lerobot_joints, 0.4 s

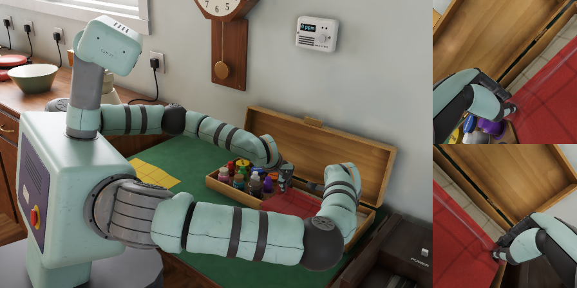R joints 78 60 -64 81 77 -53 45, 694 -237 70, 10 3 -99, 96 25 10, 0, tips 12 31 105, 18 41 105, 3 40 105. L joints 95 17 -74 69 69 -101 121, 642 -44 70, 10 3 -99, -96 -25 -10, 0, tips 13 -32 104, 19 -40 105, 4 -37 105. Torso joints 155. Base. Camera -114 -783 733, 51 74 -45, 83 -56 0
{"right_j1.pos": 77.5, "right_j2.pos": 60.1, "right_j3.pos": -63.6, "right_j4.pos": 80.8, "right_j5.pos": 76.7, "right_j6.pos": -53.2, "right_j7.pos": 45.4, "right_grip.pos": 0, "right_thumb_x.pos": 12.2, "right_thumb_y.pos": 30.8, "right_thumb_z.pos": 104.9, "right_index_x.pos": 18.0, "right_index_y.pos": 40.8, "right_index_z.pos": 105.1, "right_middle_x.pos": 3.3, "right_middle_y.pos": 39.5, "right_middle_z.pos": 105.3, "left_j1.pos": 94.7, "left_j2.pos": 17.3, "left_j3.pos": -74.0, "left_j4.pos": 68.9, "left_j5.pos": 69.3, "left_j6.pos": -100.9, "left_j7.pos": 120.7, "left_grip.pos": 0, "left_thumb_x.pos": 13.0, "left_thumb_y.pos": -32.2, "left_thumb_z.pos": 103.7, "left_index_x.pos": 18.7, "left_index_y.pos": -40.3, "left_index_z.pos": 104.9, "left_middle_x.pos": 3.6, "left_middle_y.pos": -37.0, "left_middle_z.pos": 104.8, "t1.pos": 155.2, "forward.pos": 0.0, "left.pos": 0.0, "turn_left.pos": 0.0}

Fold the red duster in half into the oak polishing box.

{"right_j1.pos": 77.8, "right_j2.pos": 54.8, "right_j3.pos": -63.2, "right_j4.pos": 72.3, "right_j5.pos": 75.4, "right_j6.pos": -49.1, "right_j7.pos": 40.3, "right_grip.pos": 0, "right_thumb_x.pos": 17.3, "right_thumb_y.pos": 65.7, "right_thumb_z.pos": 85.9, "right_index_x.pos": 14.9, "right_index_y.pos": 19.3, "right_index_z.pos": 93.2, "right_middle_x.pos": 4.6, "right_middle_y.pos": 28.2, "right_middle_z.pos": 98.5, "left_j1.pos": 94.2, "left_j2.pos": 15.4, "left_j3.pos": -74.8, "left_j4.pos": 61.0, "left_j5.pos": 64.3, "left_j6.pos": -93.4, "left_j7.pos": 114.8, "left_grip.pos": 0, "left_thumb_x.pos": 16.9, "left_thumb_y.pos": -60.9, "left_thumb_z.pos": 88.4, "left_index_x.pos": 14.3, "left_index_y.pos": -18.1, "left_index_z.pos": 92.1, "left_middle_x.pos": 4.6, "left_middle_y.pos": -27.2, "left_middle_z.pos": 98.8, "t1.pos": 155.2, "forward.pos": 0.0, "left.pos": 0.0, "turn_left.pos": 0.0}
